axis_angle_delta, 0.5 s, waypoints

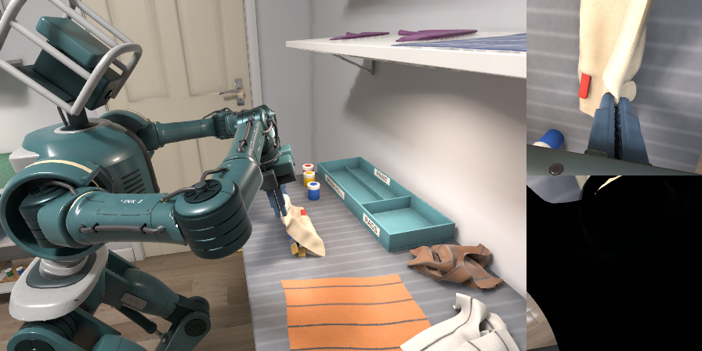R 447 -103 123, 22 -2 -98, 96 -17 22, 3. L 476 37 100, 22 -4 -97, -96 14 -22, 3. Base. Camera 345 -774 498, 9 92 -39, 99 -13 -7

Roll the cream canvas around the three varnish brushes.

right position: 4.5 -0.1 2.6; rotation: -0.10 -0.91 0.41 7.6; gripper: 0.4
left position: 3.4 0.4 2.1; rotation: -0.10 -0.94 0.33 7.4; gripper: 0.0
base: 0.0 0.0 0.0
